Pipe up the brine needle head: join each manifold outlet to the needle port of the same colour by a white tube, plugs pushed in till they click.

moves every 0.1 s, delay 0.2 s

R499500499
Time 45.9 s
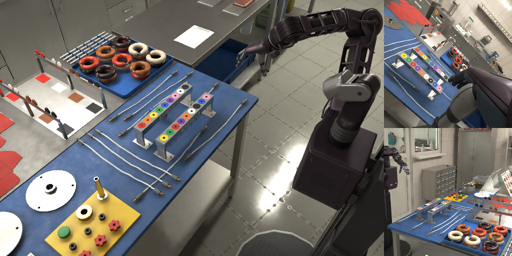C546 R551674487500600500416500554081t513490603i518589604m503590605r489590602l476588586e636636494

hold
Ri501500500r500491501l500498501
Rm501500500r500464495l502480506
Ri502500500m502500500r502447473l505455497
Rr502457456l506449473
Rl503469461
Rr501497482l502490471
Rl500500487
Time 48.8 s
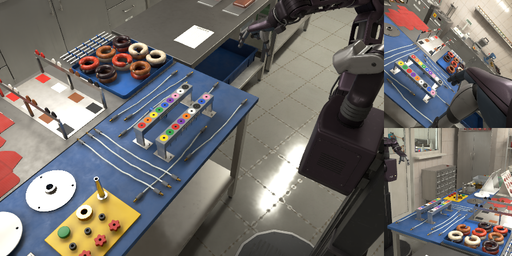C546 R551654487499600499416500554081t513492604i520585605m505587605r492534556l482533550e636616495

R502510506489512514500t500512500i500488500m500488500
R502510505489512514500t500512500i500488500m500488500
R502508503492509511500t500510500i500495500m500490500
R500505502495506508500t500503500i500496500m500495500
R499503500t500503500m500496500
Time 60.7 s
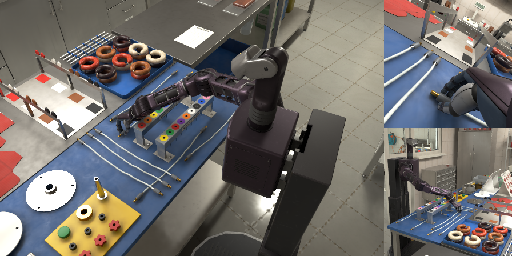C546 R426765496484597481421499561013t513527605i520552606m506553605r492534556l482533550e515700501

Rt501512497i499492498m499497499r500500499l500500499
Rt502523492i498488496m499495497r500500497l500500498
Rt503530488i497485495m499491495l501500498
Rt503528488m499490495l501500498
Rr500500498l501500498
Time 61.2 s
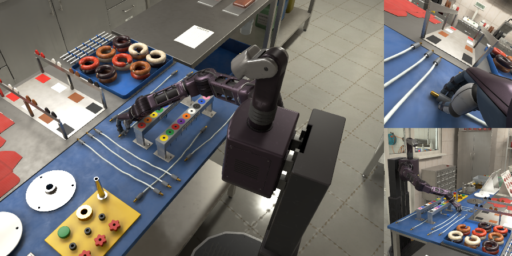C546 R426765496484597481421500561011t512528605i520550606m505552605r492534554l482533549e515700501

Rt503526489i498484494r500500498
Rr500500498l500500498
hold
R501501499r500500498l500500498
R500499499
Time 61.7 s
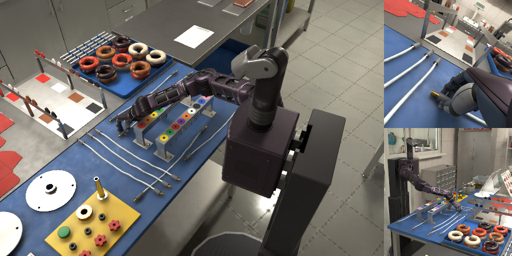C546 R427765496484597481421500561010t512528605i520550606m504551605r492533551l482533546e515700501

R499495501
R496489502r500501498l500501499
R495480504501499499500t503519493i498488495m501493497e495485503
R495473505503498498500
R496464508505495496500r499501499l500501499
R499457508507492493500
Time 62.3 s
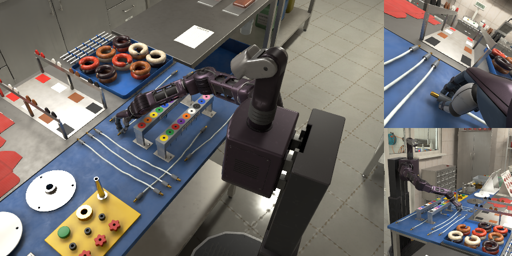C546 R425762497485597481421500561010t512528605i520550606m505552605r492534548l482534544e514698501

R503451508509489491500
R508452506511488490500
R510455505511488491500
R511461503510489492500t504520493r500501499l500501500e502471506
R510470501508491494500e504479505
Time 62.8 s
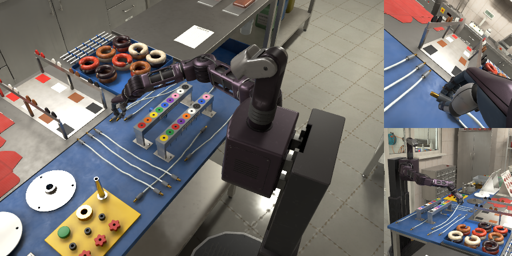C546 R426742501498600492414502550010t512528605i520550606m506552605r491535547l482535543e513685504

R508479500506493496500e504485504
R505489499504496497500m499493497r500501500
R502495499
hold
R500499499500500500500t504520493
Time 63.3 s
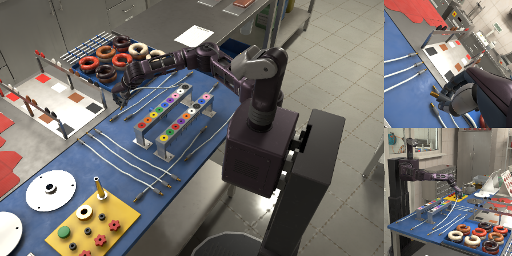C546 R430729503507600504408505538011t512528605i520550606m506552605r491536547l481535543e515676506

hold
R501500499 B500499501
B497493507
B494481518
B490466532
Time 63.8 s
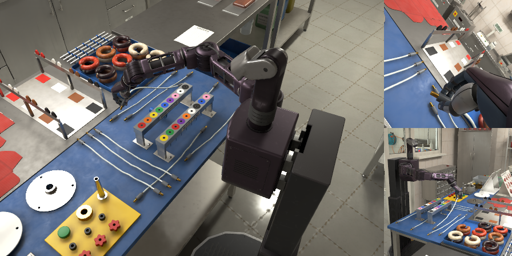C546 R430729503508600505408505538011t512528605i520550606m505552605r491536547l482536543e514676506

B487455543
B484448549
B483445552
B484446550
B487453545
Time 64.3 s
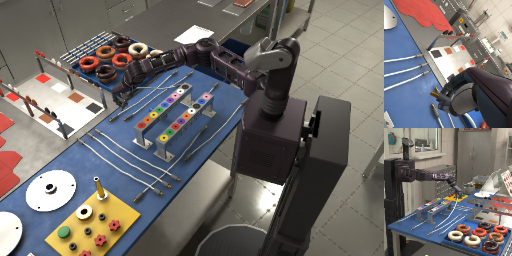C546 R431729502507600506404505527011t512528605i520550606m505552605r491536547l482536543e514676515

B489462536
B492475524
B496489511
hold
hold
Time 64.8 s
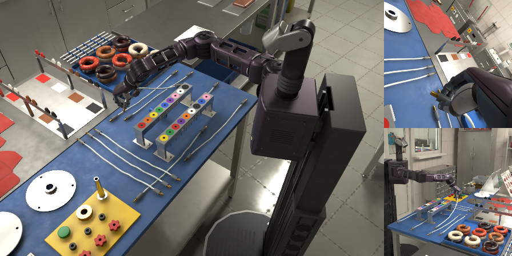C546 R432729501506600506401505513011t512528605i520550606m505552605r491536547l482536543e512676525

hold
hold
hold
hold
hold
